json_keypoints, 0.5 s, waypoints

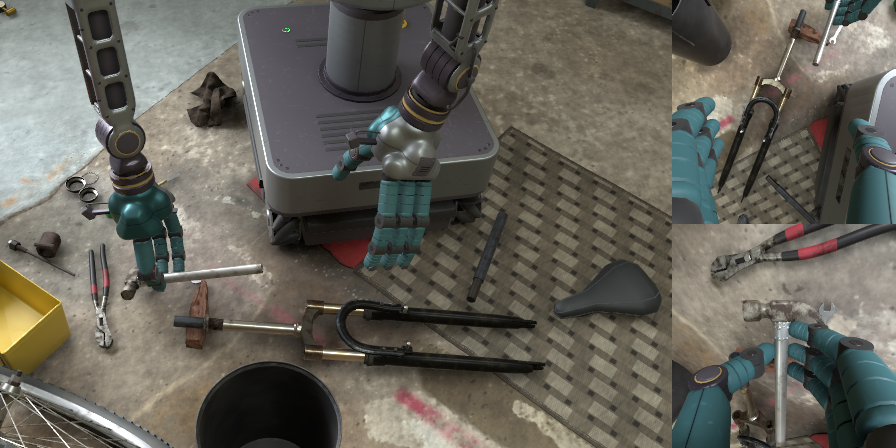R 374 -519 78, 25 9 -96, -96 18 -24, 16, tips 0 -28 232, 37 18 235, 0 17 235, -37 16 234. L 490 -108 347, 6 -33 -94, -98 -18 0, 202, tips 0 119 232, 37 -117 235, 0 -116 235, -37 -117 234. Camera 1372 -421 1402, -62 18 -76, 20 98 7
{"right": {"points": [343.7, -529.9, 193.8, 391.6, -521.8, 82.6, 356.8, -515.3, 74.1], "thumb": [0.0, -27.7, 231.5], "index": [36.8, 17.7, 234.7], "middle": [0.0, 17.0, 235.3], "ring": [-36.8, 16.4, 234.3]}, "left": {"points": [482.1, -68.1, 460.0, 380.5, -127.7, 346.7, 598.8, -88.5, 347.5], "thumb": [0.0, 119.1, 231.9], "index": [36.8, -116.9, 234.6], "middle": [0.0, -116.5, 234.6], "ring": [-36.8, -116.9, 234.1]}}

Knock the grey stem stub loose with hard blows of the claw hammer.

{"right": {"points": [347.4, -544.1, 163.3, 390.0, -536.0, 51.0, 370.3, -532.4, 45.7], "thumb": [0.0, -9.6, 224.6], "index": [36.9, 8.4, 231.3], "middle": [0.0, 4.1, 230.4], "ring": [-36.9, 6.5, 230.4]}, "left": {"points": [482.1, -68.1, 459.9, 380.5, -127.7, 346.7, 598.7, -88.6, 347.4], "thumb": [0.0, 119.8, 232.1], "index": [36.9, -117.4, 234.7], "middle": [0.0, -117.0, 234.4], "ring": [-36.9, -117.2, 234.3]}}
